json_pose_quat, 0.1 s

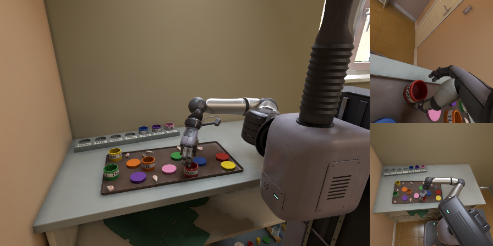R 247 -303 73, 0 0 -100, 55 83 0, 60, tips 12 3 105, 20 76 105, 5 76 105, -8 34 55. Base. Camera 393 345 461, -18 -92 -35, -98 19 0
{"arm": {"position": [0.247, -0.303, 0.073], "rotation": [0.002, -0.290, -0.957, 0.001], "gripper": 0.060, "thumb": [0.012, 0.003, 0.105], "index": [0.020, 0.076, 0.105], "middle": [0.005, 0.076, 0.105], "ring": [-0.008, 0.034, 0.055]}, "base": [0.000, 0.000, 0.000]}

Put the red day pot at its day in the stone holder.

{"arm": {"position": [0.246, -0.303, 0.055], "rotation": [0.002, -0.285, -0.958, 0.000], "gripper": 0.061, "thumb": [0.012, 0.002, 0.105]}}
